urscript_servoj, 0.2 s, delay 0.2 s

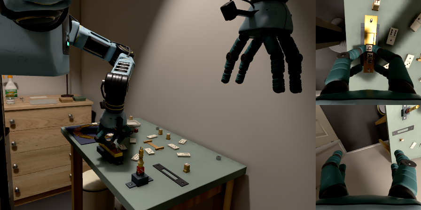R joints 103 70 -89 99 -83 102 120, 462 -360 319, 0 0 -100, 0 100 0, 112, tips 19 -66 131, 19 66 131, -19 66 131, -19 -66 131. L joints 71 13 -110 114 -111 91 126, 256 41 55, -3 27 -96, 95 32 6, 8, tips 19 13 131, 19 -10 133, -19 -20 109, -19 20 109. Torso joints 760. Base. Camera 148 -677 343, 35 92 -20, 94 -34 6
servoj([1.7938, 1.2166, -1.5548, 1.7319, -1.4572, 1.7798, 2.0989]) # right
rq_move(0) # right
set_thumb([0.019, -0.066, 0.131]) # right
set_index([0.019, 0.066, 0.131]) # right
set_middle([-0.019, 0.066, 0.131]) # right
set_ring([-0.019, -0.066, 0.131]) # right
servoj([1.2439, 0.2210, -1.9240, 1.9901, -1.9423, 1.5852, 2.2065]) # left
rq_move(238) # left
set_thumb([0.019, 0.013, 0.131]) # left
set_index([0.019, -0.010, 0.133]) # left
set_middle([-0.019, -0.020, 0.109]) # left
set_ring([-0.019, 0.020, 0.109]) # left
set_torso([0.760])
set_base([0.000, 0.000, 0.0000])

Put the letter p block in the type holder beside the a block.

servoj([1.2242, 0.2653, -1.8835, 1.9287, -1.8555, 1.5317, 2.0649]) # left
rq_move(255) # left
set_thumb([0.019, 0.004, 0.128]) # left
set_index([0.019, 0.006, 0.125]) # left
set_middle([-0.019, -0.020, 0.110]) # left
set_ring([-0.019, 0.020, 0.110]) # left
set_base([0.000, 0.000, -0.0002])
